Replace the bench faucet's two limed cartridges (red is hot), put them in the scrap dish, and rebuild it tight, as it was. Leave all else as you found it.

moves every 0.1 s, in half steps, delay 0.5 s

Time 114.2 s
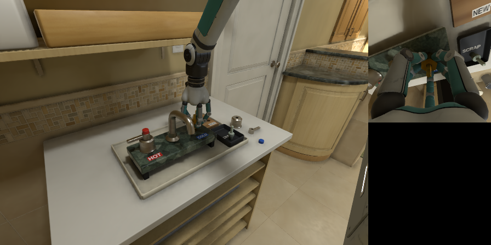C531 R512590404500600500575500434029t500478646i520494646m512517646r488520647l476492646e548450348

Rt500499500i501500500m501500500r500501500l500500499
R502498496500490500500m501500500l499500500
R502498496500472500500t500499499i501500499m500500499r500500499
R501498497500450500500m500501499r499500499l499500499
R501498497500424500500t500496499i504498499m502504499r497503499l496500499
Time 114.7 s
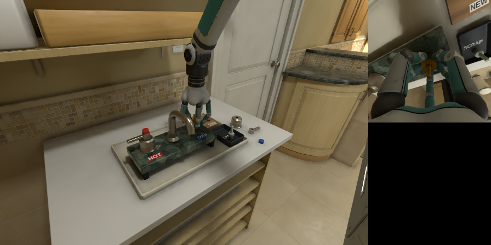C531 R512590404499600500571500429029t500478646i520494646m512518646r487520647l476491646e549450348

R502498499500406500500t500494500i507497500m505507500r496505500l493499500
R503498498500396500500t500493500i508496500r496504500l494499501
R502498499500394500500t500496500m503503501l497500501
R502498499500394500500t500499500i502499500l501500500
R502498499500394500500t500501500r499500500l502501500
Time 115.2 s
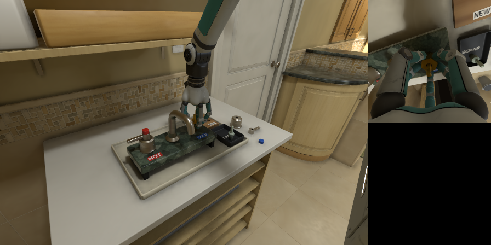C531 R512590404500600500584500445033t500475647i523494646m514519646r487521647l474490646e549450348

R502498499500394500500i499501501
R502498499500394500500t500501500
R502498499500394500500
R502498499500394500500l501500500
R503498501500394500500
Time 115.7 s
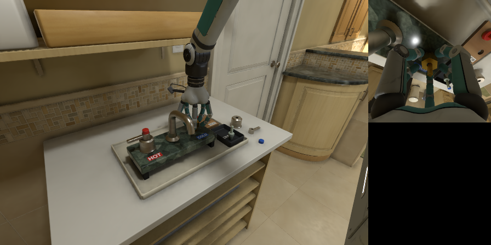C531 R512590404500600500594500534047t500468646i531490646m518525646r482526647l468490647e548450348

R503498501500394500500
R502498499500394500500
R502498499500394500500
R502498499500394500500
R502498499500394500500
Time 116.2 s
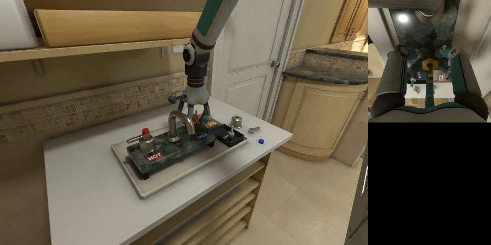C531 R512590404501600500525500597046t500469646i530491647m518525647r482525647l470490646e548450348

R502498499500394500500
R502498499500394500500
R503498501500394500500
R503498501500394500500
R502498499500398500500
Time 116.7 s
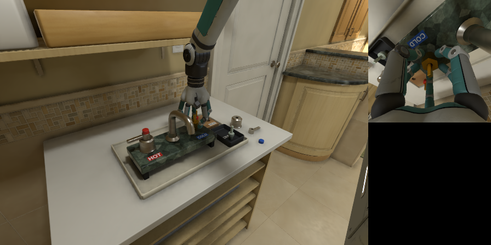C531 R512590404500600501434500575046t500469646i530491647m518525647r482525647l471490646e548450348

R502498499500418500500
R502498499500444500500
R502498499500470500500
hold
hold
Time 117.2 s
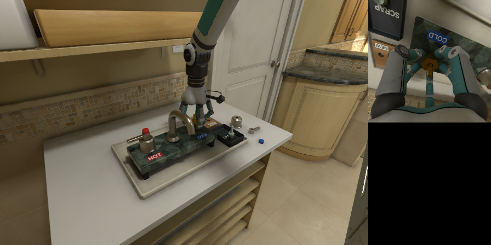C531 R512590404500600501401500487046t500469646i530491647m518525647r482525647l471490646e548450348

hold
hold
Rt500503500i496501500m498497500r502497500l503501500
R501498497500502500500t500505500i494501500m497496500r503496500l504502500
Ri494502500m497496500r503496500l504502500
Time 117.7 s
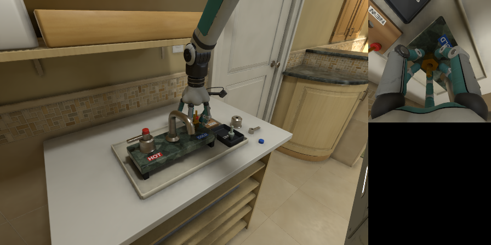C531 R512590404500600500417500445046t500469646i530491647m518525647r482525647l471490646e548450348

R502498499500504500500t500505500i494502500m497496500r503496500l505502500
R503498501500512500500t500505500i494502499m497496500r503496500l505501500
R502500499500522500500t500501500i494502500m497496500r503496500l500499500
R502500499500544500500t500499500i499500500m497496500r500499500
R502500499500566500500t500511495i483506491m490487492r509486492l517505492
R502500499500586500500t500523487i469510478m482475479r518474479l532510480
R503498501501598502500t500531480i460514466m476468467r524466467l542513468
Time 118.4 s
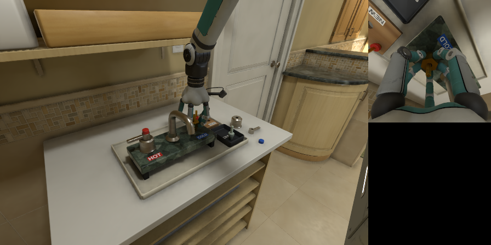C531 R512590404500600500416500446036t500474647i524492647m515521647r485521647l474492647e548450348

R503498501501604502500r523467468
R503496501500604500500t500528481i462514468m476470469r521466470
R503496501500604500500t500527482
R503496501500602500500m475470469l539512469
R504496499501586502500
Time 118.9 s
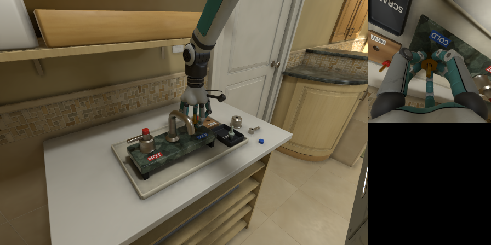C531 R512590404500600500400500491029t500477646i520493647m513517646r487519646l476492646e548450348

R504496499501566502500
R504496499500556500500
R504496499500554500500
R504496499500552500500r519465470l538514469
R504496499500552500500
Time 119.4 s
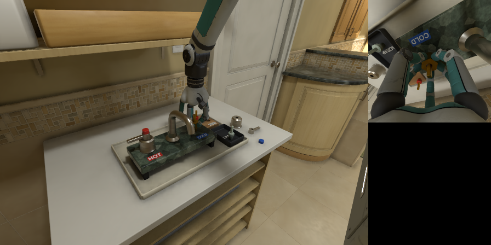C531 R512590404501600500434500576028t500478645i520493646m514516646r489520646l477492646e548450348

R504496499500554500500
R504496499500554500500
R504496499500554500500i463515468m474471469
R503494498500554500500
R503494498500554500500
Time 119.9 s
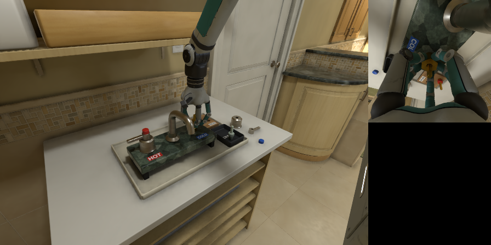C531 R512590404500600500483500599028t500478645i520493646m514516646r489520646l477492646e548450348

R504496499500554500500
R504494499500554500500i463515469r518464470l539515469
R505494497500554500500
R503494498500554500500
R503494498500554500500
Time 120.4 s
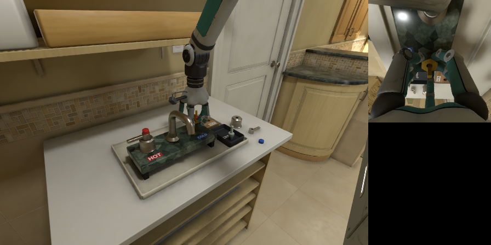C531 R512590404501600500532500595028t500478645i520493646m514516646r489520646l477492646e548450348

R503494498500554500500
R503494498500552500500i464518469m472473470r516462470l539512469
R503494498500540500500t501526483i465520469m470474469r514461469l540508469
R503494498500528500500t501526483i466522469m468475469r512460469l541506469
R503494498500522500500
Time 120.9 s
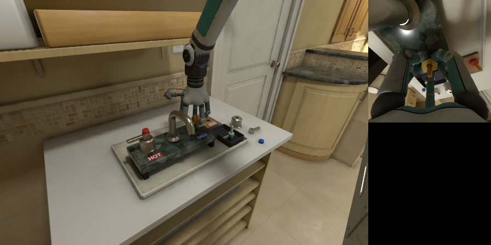C531 R512590404501600500573500568028t500478645i519492646m514516646r489520646l477493646e548450348

R503494498500520500500t501526483i466523469m468476469r511459469l541505468
R503494498500520500500
R503494498500520500500t501526483i467524469m467476469r510458469l542504468
R503494498500522500500
R502498499500496500500t501526483i468525469m466477469r509458470l542503468
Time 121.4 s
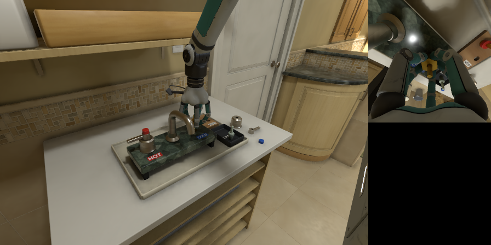C531 R512590404500600500593500536028t500479645i518490646m517514646r493522645l477497646e548450348

Rt501526483i468526469r508458469
Rt502526483
Rt502526483i469525470l539511468
Rt502526483r510458469l539512468
Rt501516491i477516483m480481482r508470482l526508483
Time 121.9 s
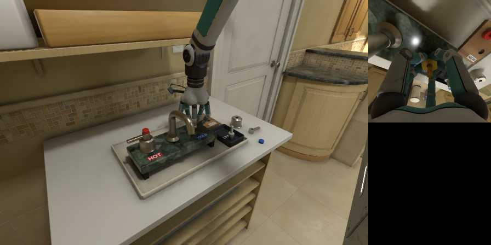C531 R512590404500600500598500521028t500479645i518490646m517514646r493522645l478495646e548450348

R503498498500502500500t500503499i496503498m496497498r501494498l505501498
Rt500499500i501500500m500501500r500499500l500499500
R503498498r499500500
Rt500499500m499500500r499500500l500499500
R503498498500500500500t500500499i500501499m499501499l500500499
R503492498t500497499i503500499m501503499r497502499l497499499
R502474499t500491500i511499500m504510500r492505500l491499500
R507450503501494502500t500485501i516498500m506515500r488508500l488498501
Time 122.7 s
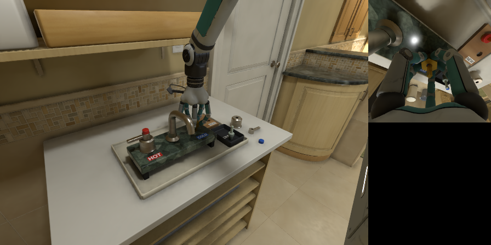C531 R512590404501600500596499528031t500477646i520490646m517516646r491523646l478490646e548450348

R517426510501476502500t500485501i516497500m506514500r489508500l487498501
R536420522500456500500t500487501i513497500m506512500r491508500l488497500
R560436539498440501500i508498500r494506500l491498500
R579462553498430501500m503504501
R584488557500424500500t500499500
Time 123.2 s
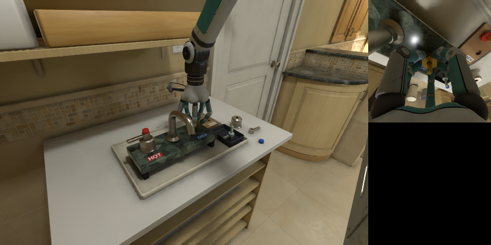C531 R512587404501600500596499528042t500471645i526489646m519521646r486526646l473489646e548449347

R582504554500420500500
R578514549500420500500
R576518545502420499500
R575524544502420499500
R573530545500420500500
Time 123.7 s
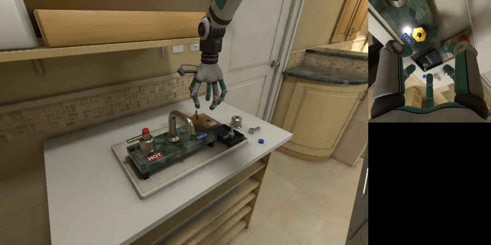C531 R526572414499600500572501570072t500455646i541486646m526535646r474535646l459486646e558440345

R572538546500420500500
R571546549502422499500
R569556550502426499500
R562564545502434499500
R545568535500448500500
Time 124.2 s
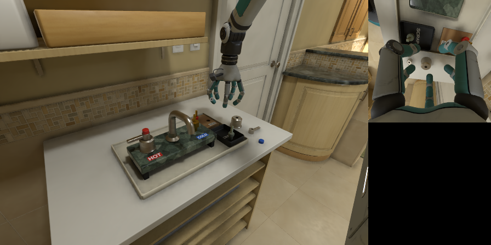C531 R546577427500600500506501600073t500456646i542486646m526536647r474536646l458486646e567445353

R529560522500462500500
R514544510503478501500
R504526502503490501500
R501510497
hold
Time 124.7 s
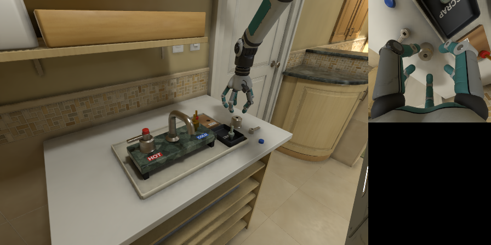C531 R563592440500600499444501583073t500456646i542486646m526536647r474536646l458486646e575460364

hold
hold
hold
hold
hold
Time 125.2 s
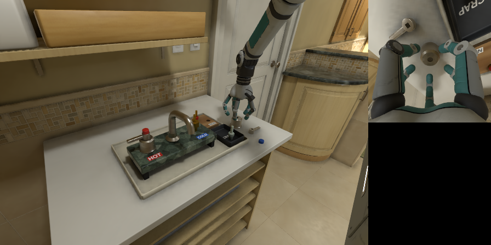C531 R566601442500600499432500574073t500456646i542486646m526536647r474536646l458486646e577469368

R498498497
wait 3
R499508496t500502500i498501500m498498500r501498500l502501500
R501520494t500504500i496501500m497496500r502497500l504502500
R501528494t500504500m497496500
R499526496t500504500i496501500m497496500r502497500l504501500
R499520496t500504500i496502500m497496500r502497500l504501500
R501510497t500504500m497496500r502497500l504501500
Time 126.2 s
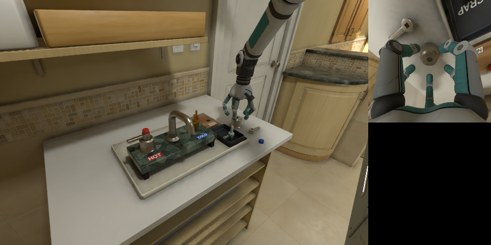C531 R566601442500600499433500574073t500456646i542486646m526536647r474536646l458486646e577469368

R501504497t500504500i496502500m497496499r502497500l504501500
Rt500504500i496501500m497496499r502497500l504501500
Rt500504500m497496500r502497500l504501500
Rt500504500i496501500r502497500l504502500
Rt500504500i496501500m498497500r502497500l504502500
